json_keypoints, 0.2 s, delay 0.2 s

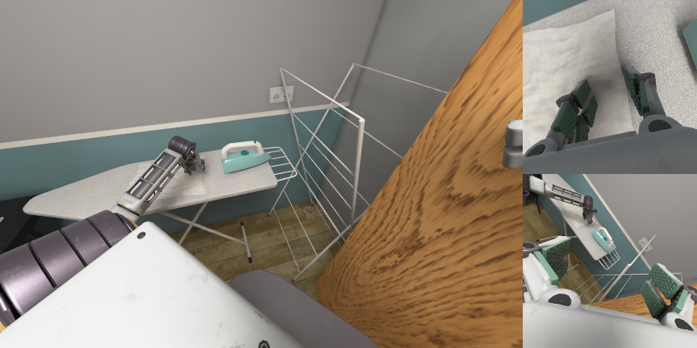R 389 -75 1428, 31 84 -45, 91 -13 39, 112. L 470 691 916, 33 37 -87, 75 -66 1, 56. Camera 93 47 1494, 61 40 -68, 55 -84 0
{"right": {"points": [352.1, -175.2, 1481.6, 329.1, -66.3, 1402.0, 449.4, -83.2, 1453.2]}, "left": {"points": [429.9, 647.3, 1020.1, 498.2, 665.9, 915.9, 440.9, 716.5, 915.4]}}

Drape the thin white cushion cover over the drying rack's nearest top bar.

{"right": {"points": [351.8, -175.4, 1481.6, 328.8, -66.3, 1402.0, 449.1, -83.3, 1453.3]}, "left": {"points": [429.3, 647.4, 1009.5, 497.6, 666.0, 905.3, 440.3, 716.6, 904.8]}}
